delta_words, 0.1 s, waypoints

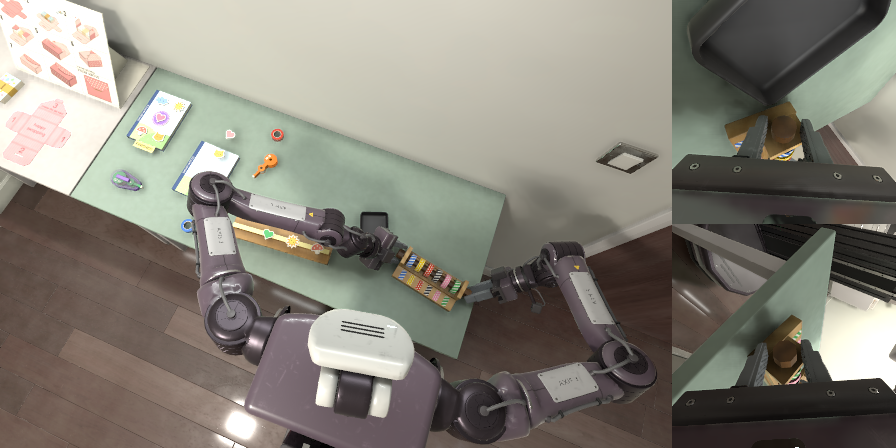R 384 1107 161, -79 58 -20, -37 -72 -59, 40. L 188 1106 281, 69 72 5, 47 -50 73, 39. Base. Camera 1151, 1 95 32, 100 -1 0

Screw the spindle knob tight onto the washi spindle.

R near 2 tipaway 17 tipright 11 L right 0 tipnear 12 tipleft 7 B500500500
